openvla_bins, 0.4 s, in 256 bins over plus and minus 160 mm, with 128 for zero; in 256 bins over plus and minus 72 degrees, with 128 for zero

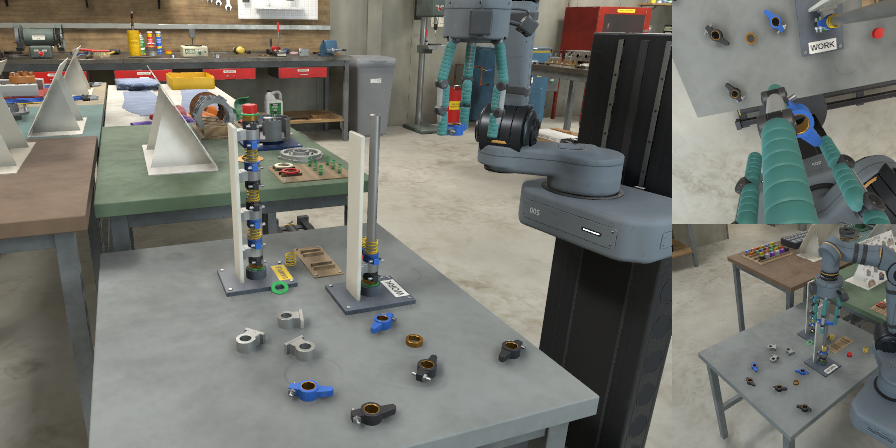R 216 -162 938, -2 94 33, -79 -22 57, 77. Base. Camera 529, 1 -94 -34

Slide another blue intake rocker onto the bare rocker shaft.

74 86 166 130 64 107 143 128 128 128
